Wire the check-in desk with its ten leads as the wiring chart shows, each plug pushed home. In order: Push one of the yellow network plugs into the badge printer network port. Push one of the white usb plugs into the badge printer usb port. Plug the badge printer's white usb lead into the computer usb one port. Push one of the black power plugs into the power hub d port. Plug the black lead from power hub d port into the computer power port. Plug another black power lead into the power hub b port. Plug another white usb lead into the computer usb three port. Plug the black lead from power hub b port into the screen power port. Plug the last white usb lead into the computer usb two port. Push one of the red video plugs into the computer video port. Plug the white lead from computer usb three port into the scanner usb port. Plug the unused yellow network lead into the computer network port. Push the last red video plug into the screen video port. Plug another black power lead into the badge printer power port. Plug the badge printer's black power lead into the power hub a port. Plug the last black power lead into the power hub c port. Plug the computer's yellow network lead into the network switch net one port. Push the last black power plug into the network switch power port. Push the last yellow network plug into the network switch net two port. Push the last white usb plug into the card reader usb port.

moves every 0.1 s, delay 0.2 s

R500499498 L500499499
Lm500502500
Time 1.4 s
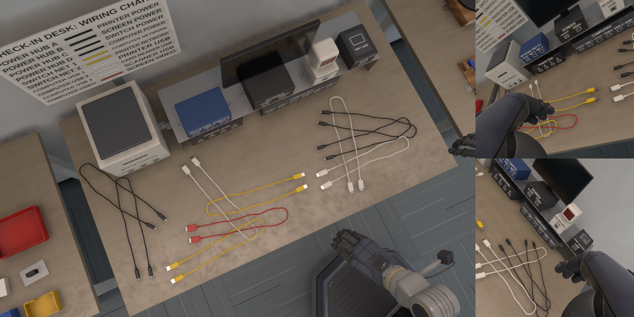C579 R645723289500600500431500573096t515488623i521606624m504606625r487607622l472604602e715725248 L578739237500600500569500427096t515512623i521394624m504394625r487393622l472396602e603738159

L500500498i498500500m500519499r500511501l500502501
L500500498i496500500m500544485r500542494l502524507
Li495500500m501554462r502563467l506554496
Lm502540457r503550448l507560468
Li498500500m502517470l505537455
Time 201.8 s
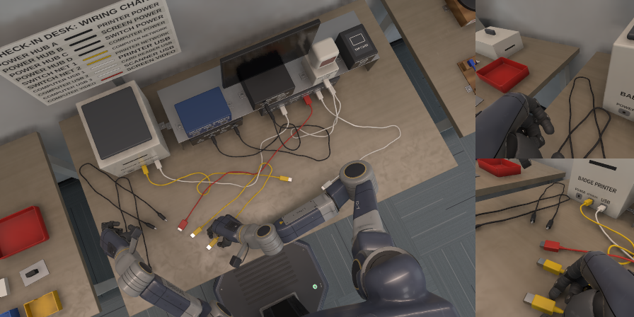C579 R483805241469588465426500567009t515529624i515563626m506544574r490540566l478539560e586757283 L416781253510588546598500479013t517473607i517433608m507457574r490460566l478461559e484784184

R501502499t499504500i500493500
Rt499501500i500497499
Rt500514496i502485494m500500499r500500499l501500498
Rt502526490i505474487m500500497r500500497
Rt504535484i507468482l501500497
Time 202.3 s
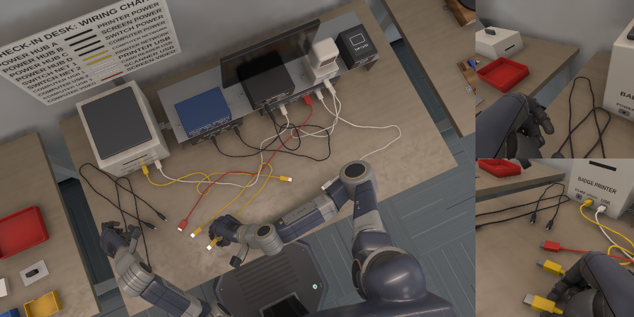C579 R483805241468588465426500567005t515531625i516558626m506544574r490540566l478539560e586757283 L416781253510588546598500479013t517473607i517433608m507457574r490460566l478461559e484784184

Rm500500497r500500497
Rt504535483i507468482m500500497r500500497l501500497
Rt504534484m500500497
Ri507467482m500500497r500500497l500500498
Rm500500497r499500497l500500498
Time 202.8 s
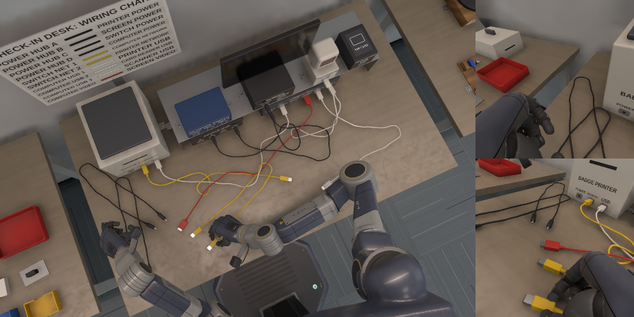C579 R483805241469588465426500567002t516533624i516556625m506544569r491540561l479539555e586757283 L416781253510588546598500479013t517473607i517433608m507457574r490460566l478461559e484784184

R501498500
R501491500m500500497r500501498l500501498e498494506
R503477503t503531486i506469484m500500497r500501498e499486512
R509461507t502523491i505476489l500501498e505478516
R520461516t501516495i503483494m500501498r500501498
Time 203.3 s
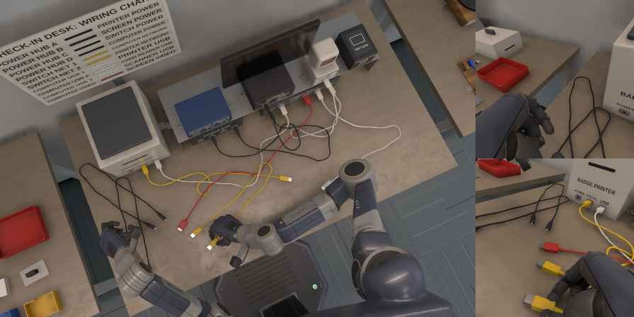C579 R483801242469588465426500567002t516533624i516557626m507544565r490541557l479540552e585754285 L416781253510588546598500479013t517473607i517433608m507457574r490460566l478461559e484785184

R532474526500499500500t502517494i504482493l500501499
R540485532t502521492i504478490r500502499e555461505
R542490534t503524490i503474487r499502500l500501500e557455500
R542492534t504527489i501471485e554450494
R541492534t506530486i504469483e548444490
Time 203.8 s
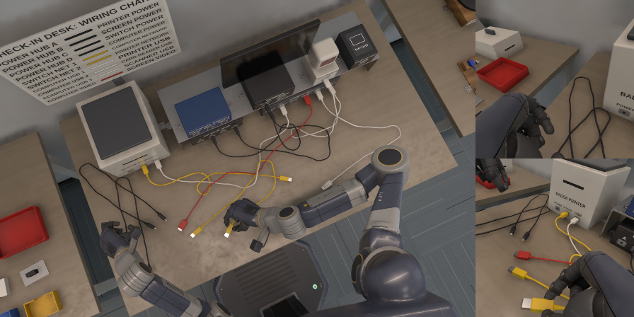C579 R501787257469588465425500567002t514533624i518557626m507545563r490542556l478542551e608735290 L417781253510588546598500479013t517473607i517433608m507457574r490460566l478461559e484784184

R541492534t506524491i503476489r500501499e540437487
R541493534t506516495i502484493m500500499l500500499e526431486
R541493535500503500500t505516495
R540495535500508500500
R540498533500514500500l501500500
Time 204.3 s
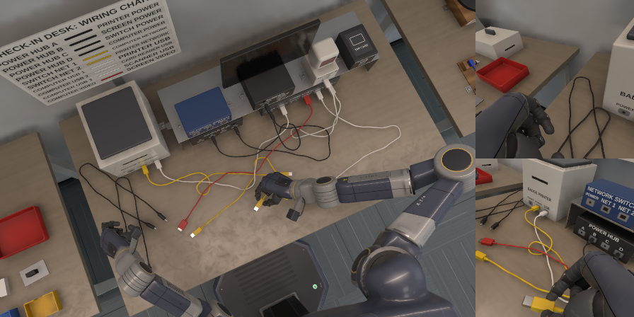C579 R524783276468588466427500568003t516533624i517557626m507545562r490544555l478542550e628701281 L417781253510588546598500479013t517473607i517433608m507457574r490460566l478461559e484785184

R539501532500520500500
R537503530500525500500
R535504528500528500500
R534504527500530500500t503520493i502480492m500500501r500500501l500500501e527545455 Le499500500
R532504527500531500500t503524491i503477490e518546459
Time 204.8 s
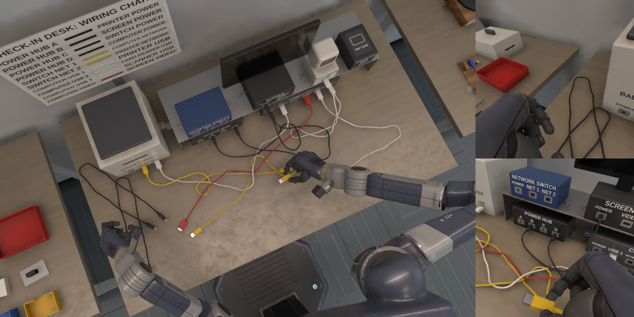C579 R545784295457588481460500591003t516532624i518557626m507545562r490544555l478542550e645705261 L417780253510588546598500479013t517473607i517433608m507457574r490460566l478461559e484785184

R530504526500531499500t503527489i504474488
R529504525501532499500t504530487i506471485
R526504527501532499500t504533485i507468483
R521504530500532500500t504534484i507467482e486544501
R510504534500532500500e476542522
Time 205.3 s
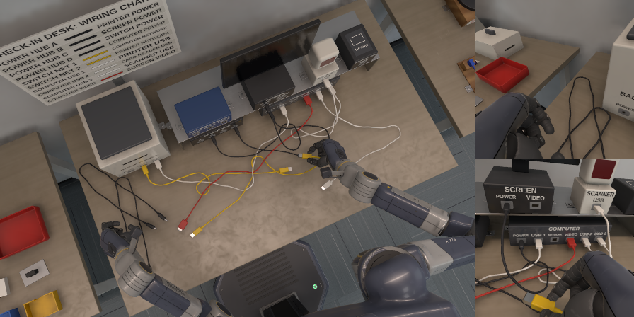C579 R561786311453588509518500598003t517533624i516557626m507545563r490544556l478542551e649731243 L417781253510588546598500479013t517473607i517433608m507457574r490460566l478461559e484785184

R496504538501532499500e464544540
R486505539501531499500e453540550
R481505539500530499500e446532552
R480507535500529499500e443522549
R481511530500528500500e445514541
